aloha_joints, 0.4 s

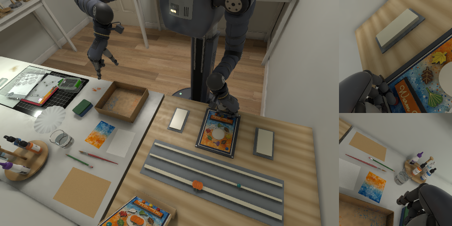R joints 78 53 -80 129 49 -86 75, 480 -167 243, 0 0 -100, 100 0 0, 65, tips 15 -8 124, 15 99 126, 6 44 74, -10 40 66, -21 39 59. L joints -21 0 10 129 -28 -110 87, 261 349 8, 3 -13 -99, 28 -95 13, 9, tips 18 -30 107, 18 -64 107, 6 -43 74, -10 -41 64, -22 -41 58. Torso joints 717. Base. Camera 726 444 705, -39 -41 -83, -60 79 -11
[-0.362, -0.008, 0.170, 2.244, -0.488, -1.914, 1.526, 0.09, 0.018, -0.030, 0.107, 0.018, -0.064, 0.107, 0.006, -0.043, 0.074, -0.010, -0.041, 0.064, -0.022, -0.041, 0.058, 1.359, 0.923, -1.390, 2.259, 0.857, -1.493, 1.314, 0.67, 0.015, -0.008, 0.124, 0.015, 0.099, 0.126, 0.006, 0.044, 0.074, -0.010, 0.040, 0.066, -0.021, 0.039, 0.059, 0.717, 0.000, 0.000, 0.000]

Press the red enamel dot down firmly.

[-0.360, -0.008, 0.170, 2.246, -0.485, -1.920, 1.522, 0.10, 0.018, -0.029, 0.107, 0.018, -0.064, 0.108, 0.006, -0.043, 0.074, -0.010, -0.040, 0.065, -0.022, -0.040, 0.058, 1.360, 0.921, -1.390, 2.258, 0.858, -1.494, 1.314, 0.67, 0.015, -0.008, 0.124, 0.015, 0.103, 0.124, 0.006, 0.044, 0.074, -0.010, 0.040, 0.065, -0.021, 0.039, 0.059, 0.717, 0.000, 0.000, 0.000]
